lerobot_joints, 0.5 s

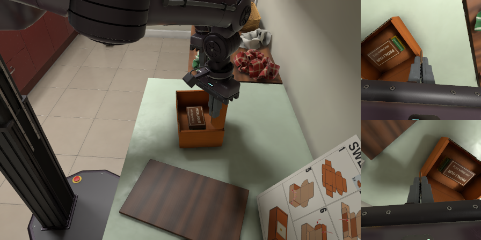R joints 81 23 -101 70 -72 -4 102, 557 -121 172, 3 2 -100, -58 81 0, 2. L joints 86 23 -109 72 -67 2 103, 559 137 171, 3 -2 -100, 61 80 0, 2. Torso joints 906. Base. Camera 420 -657 641, 6 73 -68, 100 -6 1
{"right_j1.pos": 81.2, "right_j2.pos": 22.6, "right_j3.pos": -101.0, "right_j4.pos": 70.3, "right_j5.pos": -71.8, "right_j6.pos": -3.8, "right_j7.pos": 102.5, "right_grip.pos": 2, "left_j1.pos": 86.0, "left_j2.pos": 23.4, "left_j3.pos": -109.4, "left_j4.pos": 72.1, "left_j5.pos": -66.7, "left_j6.pos": 1.9, "left_j7.pos": 102.6, "left_grip.pos": 2, "t1.pos": 905.6, "forward.pos": 0.0, "left.pos": 0.0, "turn_left.pos": 0.0}

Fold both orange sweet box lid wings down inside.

{"right_j1.pos": 77.6, "right_j2.pos": 20.2, "right_j3.pos": -94.9, "right_j4.pos": 70.1, "right_j5.pos": -76.0, "right_j6.pos": -9.5, "right_j7.pos": 132.0, "right_grip.pos": 0, "left_j1.pos": 82.1, "left_j2.pos": 21.6, "left_j3.pos": -102.6, "left_j4.pos": 72.1, "left_j5.pos": -71.5, "left_j6.pos": -4.0, "left_j7.pos": 131.9, "left_grip.pos": 0, "t1.pos": 905.4, "forward.pos": -0.1, "left.pos": 0.0, "turn_left.pos": 0.0}
